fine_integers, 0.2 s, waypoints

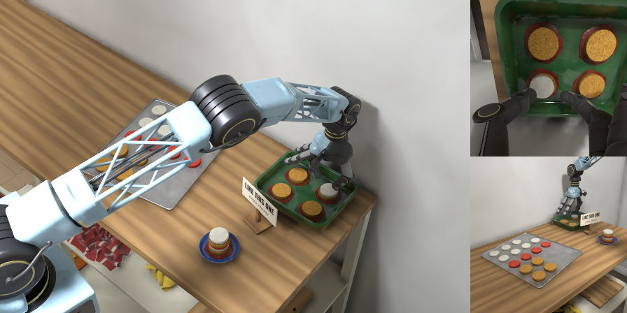R 944 -56 931, 1 1 -100, -16 99 1, 41, tips 0 -33 176, 30 122 159, 0 31 178, -30 125 157. Base. Camera -40 -786 2195, 46 54 -70, 76 -64 1
94352,-5647,93128,-2485,31255,220,4060,0,-3339,17596,3034,12219,15927,0,3050,17804,-3034,12454,15719,0,0,0

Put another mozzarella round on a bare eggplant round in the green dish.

93402,-1346,93705,-2330,31282,209,4113,0,-3272,17620,3034,12456,15677,0,3091,17813,-3034,12448,15731,2,0,1
